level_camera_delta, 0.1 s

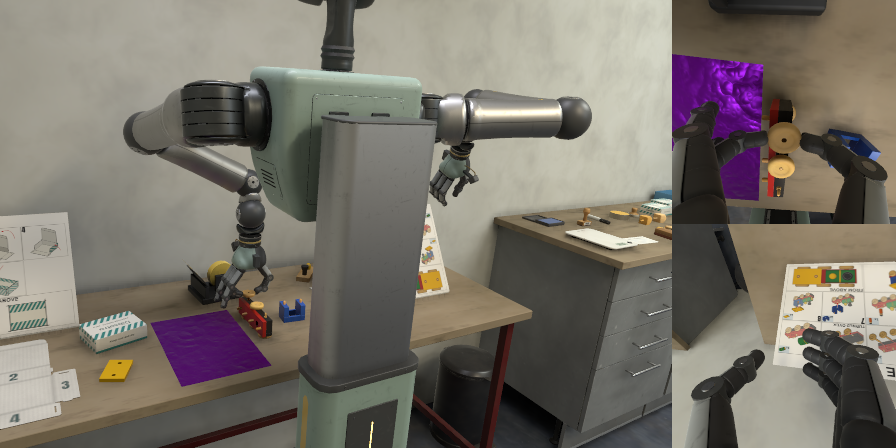R 373 338 1579, -2 91 41, -85 20 -49, 44, tips 0 -32 145, 23 30 146, 0 30 146, -23 29 146. L -199 601 1318, 0 100 0, 85 0 53, 31, tips 0 26 128, 23 -79 145, 0 -23 130, -23 -78 145. Base. Camera 669, 2 28 96, 100 -7 0

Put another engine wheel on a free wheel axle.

R500500500500500500499t500501500i500500500m500499500r500500500 L501504499500500500485t500492497i500500500m500512495r500500500 B500500500
